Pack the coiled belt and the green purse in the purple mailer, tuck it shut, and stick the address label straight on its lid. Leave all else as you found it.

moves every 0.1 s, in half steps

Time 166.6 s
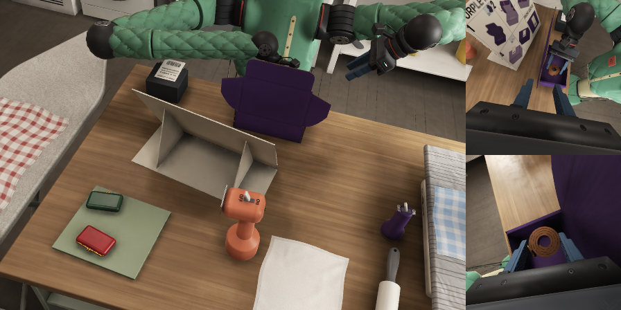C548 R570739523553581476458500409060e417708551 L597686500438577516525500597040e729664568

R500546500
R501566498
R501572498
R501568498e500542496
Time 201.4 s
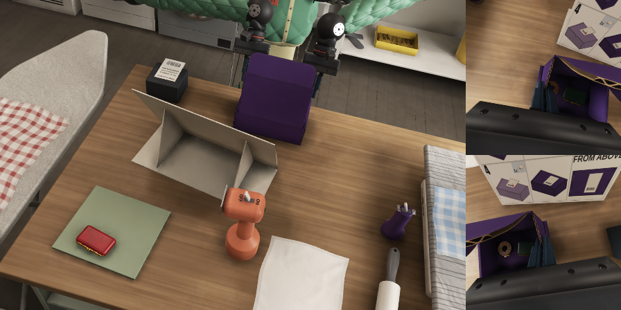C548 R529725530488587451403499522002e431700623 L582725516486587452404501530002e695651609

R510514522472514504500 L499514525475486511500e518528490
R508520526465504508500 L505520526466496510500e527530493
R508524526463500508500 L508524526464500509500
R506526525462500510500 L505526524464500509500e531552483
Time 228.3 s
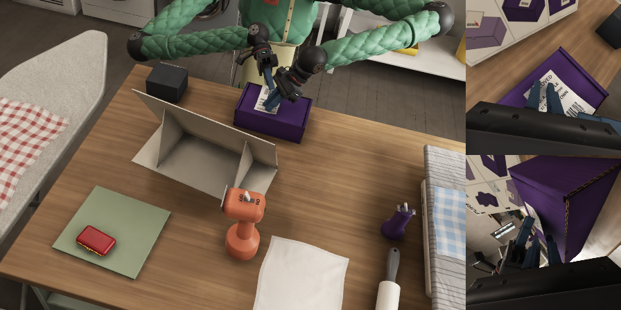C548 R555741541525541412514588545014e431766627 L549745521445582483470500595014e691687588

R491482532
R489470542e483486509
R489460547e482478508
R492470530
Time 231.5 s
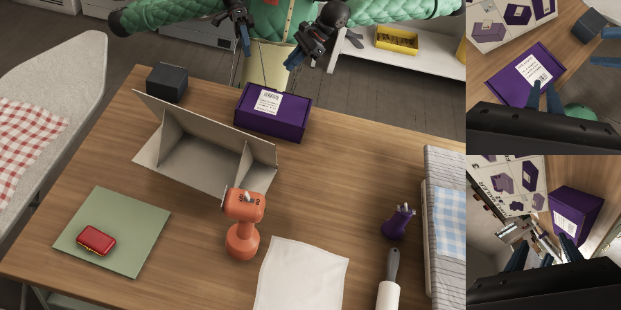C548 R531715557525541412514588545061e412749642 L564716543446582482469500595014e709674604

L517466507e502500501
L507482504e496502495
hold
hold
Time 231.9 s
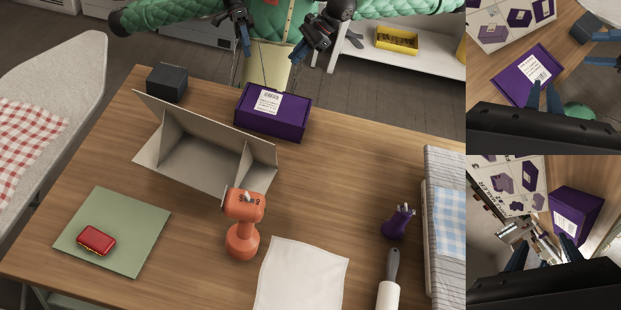C548 R531715557525541412514588545061e412749642 L566711543446582482469500595014e711673605

hold
hold
R502496504
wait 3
L501496503500500500540
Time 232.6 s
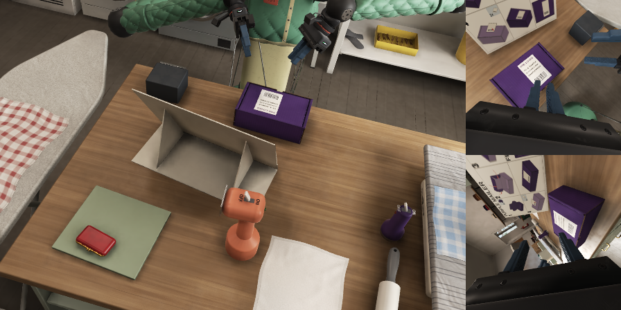C548 R531715557525541412514588545061e412749642 L566711543446582482469500595014e711673605

L501496503500500500540
L501498503500500500540
L501498503500500500521
hold
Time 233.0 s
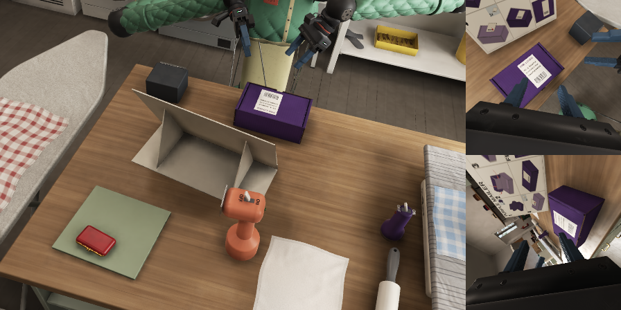C548 R531715557525541412514588545061e412749642 L566711543446582482469500595060e711673605

hold
hold
hold
hold
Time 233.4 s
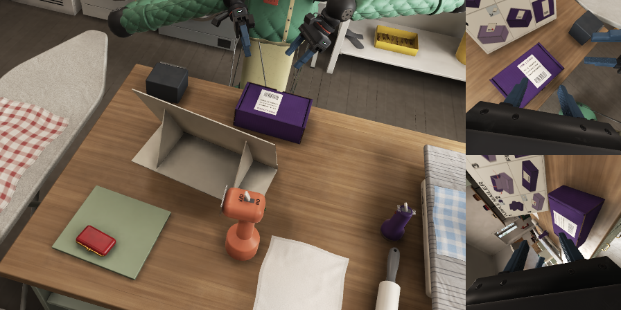C548 R531715557525541412514588545061e412749642 L566711543446582482469500595060e711673605

hold
hold
hold
hold
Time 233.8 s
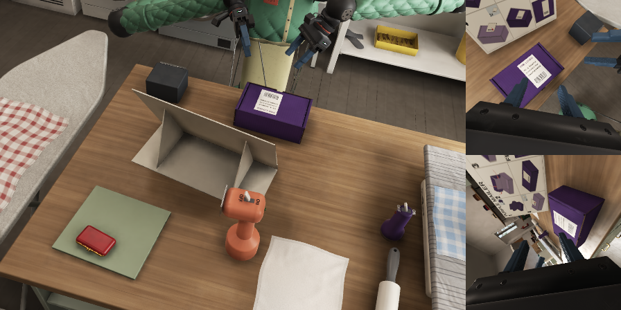C548 R531715557525541412514588545061e412749642 L566711543446582482469500595060e711673605

done
